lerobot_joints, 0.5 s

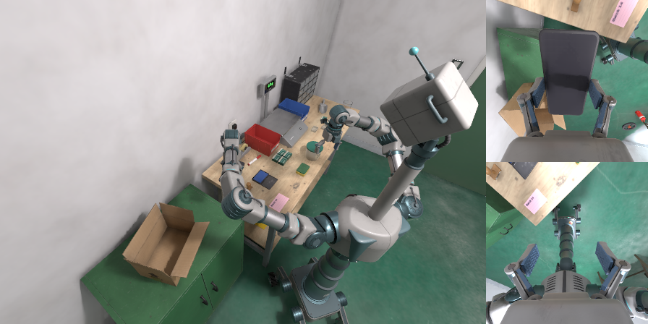R joints 118 18 -74 92 -62 111 -97, 384 -15 425, 0 0 -100, 0 -100 0, 96. L joints -17 125 26 90 122 -93 -24, 432 463 358, 1 1 -100, -62 -78 -1, 76. Torso joints 429. Base. Camera -328 628 1217, 67 -19 -72, -27 -96 1
{"right_j1.pos": 117.6, "right_j2.pos": 17.5, "right_j3.pos": -73.9, "right_j4.pos": 91.8, "right_j5.pos": -61.7, "right_j6.pos": 111.1, "right_j7.pos": -96.6, "right_grip.pos": 100, "left_j1.pos": -17.3, "left_j2.pos": 124.8, "left_j3.pos": 25.7, "left_j4.pos": 89.9, "left_j5.pos": 122.1, "left_j6.pos": -92.9, "left_j7.pos": -24.4, "left_grip.pos": 79, "t1.pos": 428.5, "forward.pos": 0.0, "left.pos": 0.0, "turn_left.pos": 0.0}

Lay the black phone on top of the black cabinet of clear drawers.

{"right_j1.pos": 117.7, "right_j2.pos": 17.3, "right_j3.pos": -74.0, "right_j4.pos": 91.7, "right_j5.pos": -61.7, "right_j6.pos": 111.0, "right_j7.pos": -96.4, "right_grip.pos": 100, "left_j1.pos": -17.1, "left_j2.pos": 124.6, "left_j3.pos": 25.6, "left_j4.pos": 89.8, "left_j5.pos": 122.0, "left_j6.pos": -93.0, "left_j7.pos": -24.6, "left_grip.pos": 65, "t1.pos": 428.6, "forward.pos": 41.8, "left.pos": -155.9, "turn_left.pos": -3.7}
